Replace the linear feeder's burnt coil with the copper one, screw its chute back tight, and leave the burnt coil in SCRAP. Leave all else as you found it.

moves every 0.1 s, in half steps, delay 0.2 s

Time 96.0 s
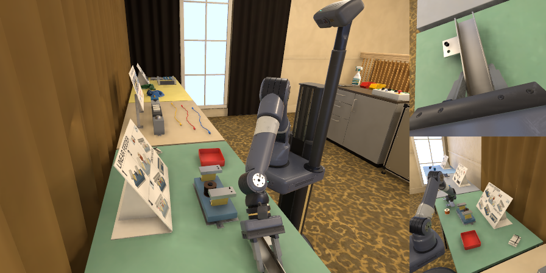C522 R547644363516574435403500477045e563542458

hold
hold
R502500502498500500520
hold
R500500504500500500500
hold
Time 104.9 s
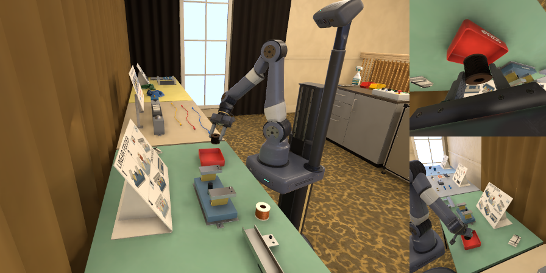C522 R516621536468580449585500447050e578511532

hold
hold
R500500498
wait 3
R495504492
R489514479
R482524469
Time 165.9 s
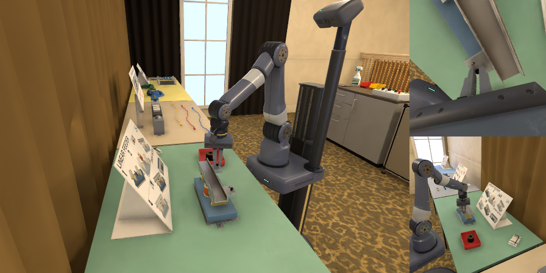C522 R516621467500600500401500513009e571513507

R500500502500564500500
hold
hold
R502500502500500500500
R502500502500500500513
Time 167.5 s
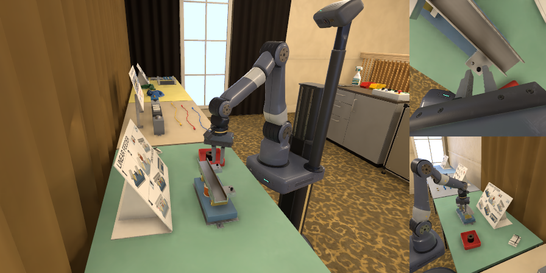C522 R516618466500600500402500519022e572513508

R508500470500390500500
R506500468500388500500
R506498470500390500500
R508498470500388500500
R508498470500388500500
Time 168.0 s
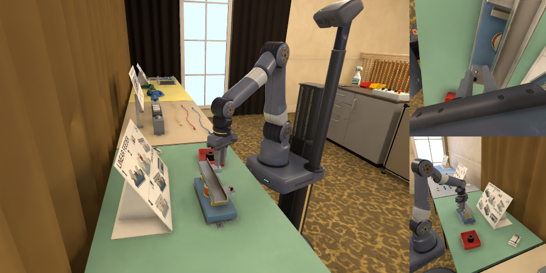C522 R518616458500600500435500424022e572513505

R508498470500390500500
R508500470500390500500
R506500468500388500500
R506498470502390500500
R508498470502388500500
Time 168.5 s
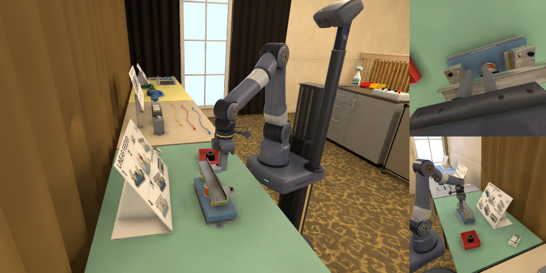C522 R520616450500600500534500406022e571514502

R508498470500388500500
R508498468500386498500
R508498468500388500500
R508500470500390500500
R508498470500388500500
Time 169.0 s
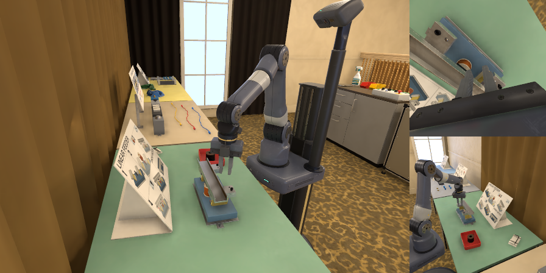C522 R522616441500600500599500483022e569516497

R506498470500388500500
R506498470500388500500
R508498470500388500500
R508498470500388500500
R508498470500388500500
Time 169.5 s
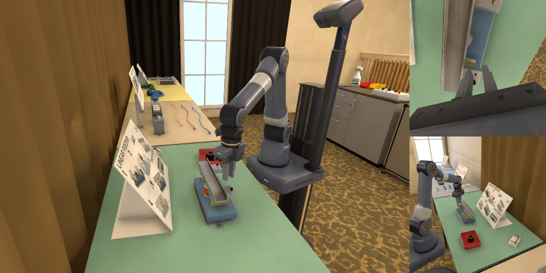C522 R524616432500600500565500576022e568518492

R506500472500388500500
R505504478500390500500
R505512484500394500500
R503516492498420500500
R500516498498448500500
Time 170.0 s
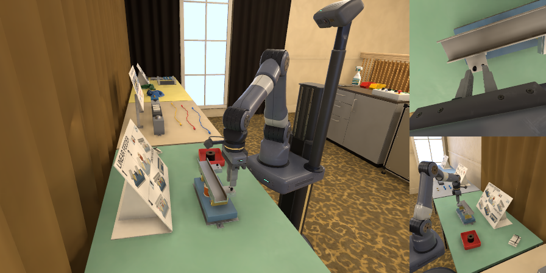C522 R526616424500600501466499594022e568520487

R500514502500474500500
R500510504
hold
hold
hold
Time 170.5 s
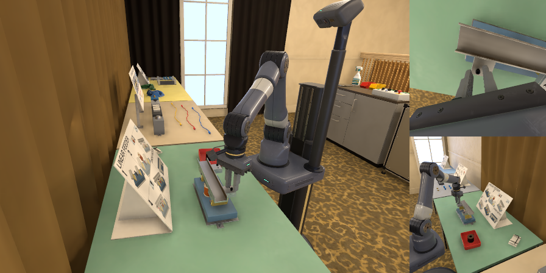C522 R526620423500600500429500571022e567521485

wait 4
R500498502500506500478
R502498502500518500500
R502498502500554500500
R500498502498590500500
R500498502498606500500
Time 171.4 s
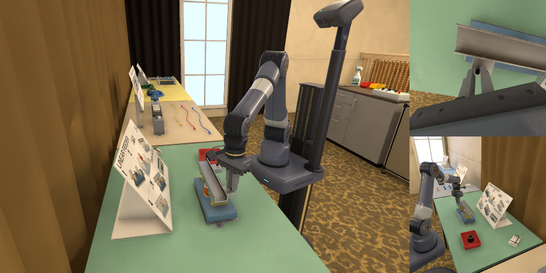C522 R526620423500600500434500575010e567521485

R500498502500610500500
R500498504500610500500
R500498504500612500500
R500498502500612500500
R500498504500612500500
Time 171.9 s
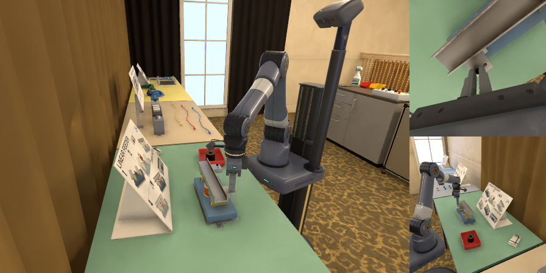C522 R526620423500600500522500598009e567521485

R500500504498610500500
R500500504498612500500
R500500504500614500500
R500500502500612500500
R500500502500612500500
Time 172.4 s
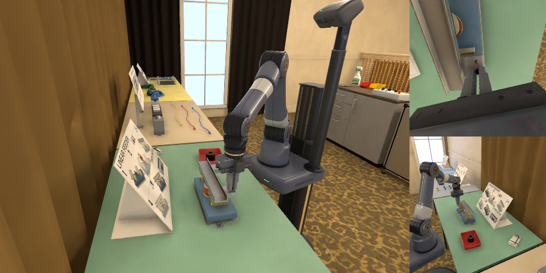C522 R526621423500600500595500531009e567521485

R500500502500610500500
R500500502500610500500
R500500502498610500500
R500500502498610500500
R500500502500612500500
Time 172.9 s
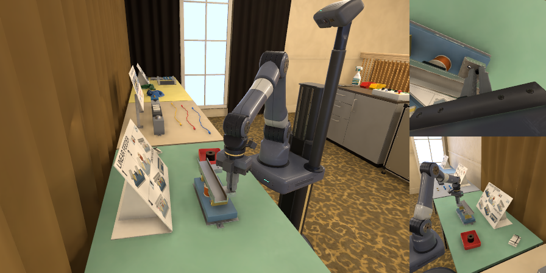C522 R526621423500600501574500433009e566521485

R500500504500610500500
R500500504500610500500
R500500502500608500500
R500500502500610500500
R500500502500612500500
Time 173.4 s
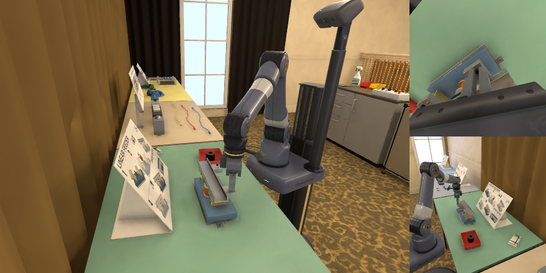C522 R526621423500600500480500402009e566521485

R500500502500610502500
R500500502500610502500
R500500502498610500500
R500500502498612500500
R500500502500606500500
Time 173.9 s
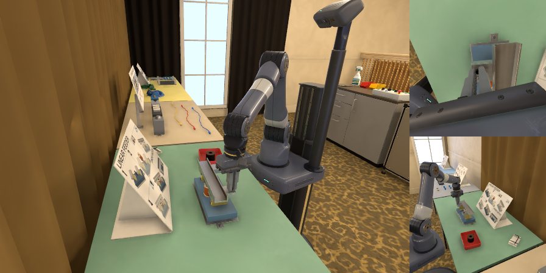C522 R526621423500600501406500467008e566521485

R500500502500564500500
hold
hold
hold
R500498502500454502510
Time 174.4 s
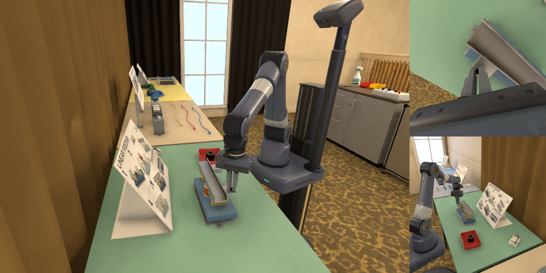C522 R526621423500600500407500536008e566521485

R500498502500408500507
R500498502500390500500
R500498502500386500500
R502498502500386500500
R502498502500386500500
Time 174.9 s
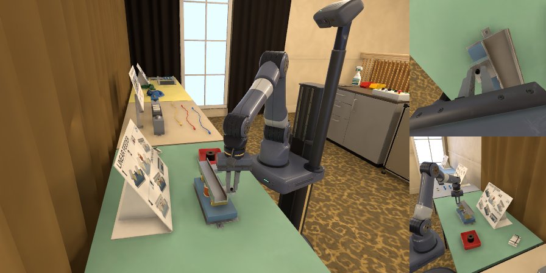C522 R526621423500600500401500483015e566521485

R500498504500390500500
R500498504500388500500
R500498502500390500500
R500500502500388500500
R500500502500386500500
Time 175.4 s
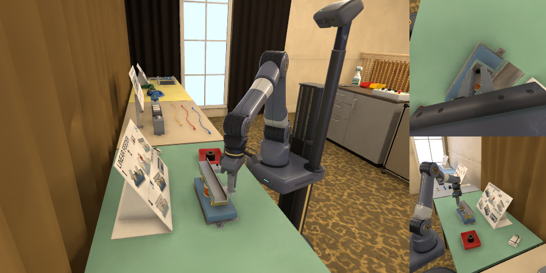C522 R526620423500600500465500406015e567521485

R500498502502388500500
R500498502502390500500
R502500502500390500500
R500498502500386500500
R500498502500388500500
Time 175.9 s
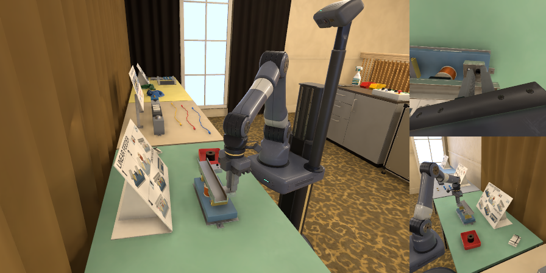C522 R526620423500600501563500423015e567521485

R500498502500388500500
R500500502500388500500
R500498502500390500500
R502498502500388500500
R502498504500386500500
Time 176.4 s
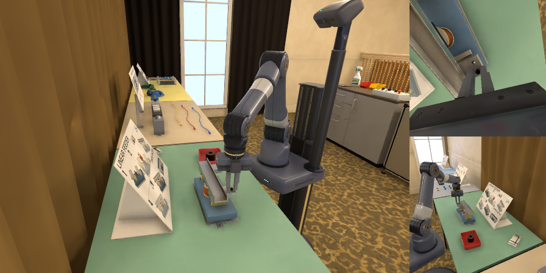C522 R526620423500600500599500517015e567521485

R500500502500386500500
R500500502500386500500
R500498502500388500500
R500498502500390502500
R500498502500390502500
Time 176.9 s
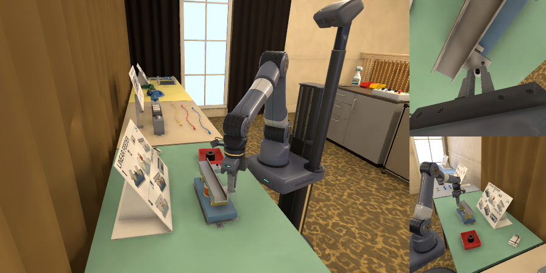C522 R526621423500600500534500594015e566521485

R502498502500390500500
R500500502500396500500
R500500502500432500500
hold
hold
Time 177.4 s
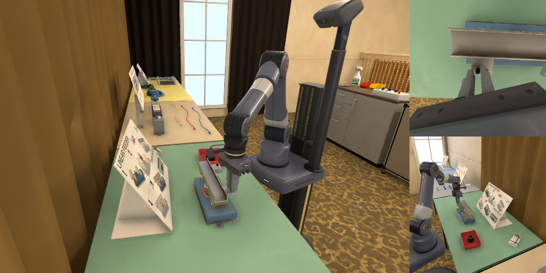C522 R526620423500600500438500579015e567521485

hold
R500498504500546500485
R500498504500592500500
R500498502498612500500
R500498502498610500500
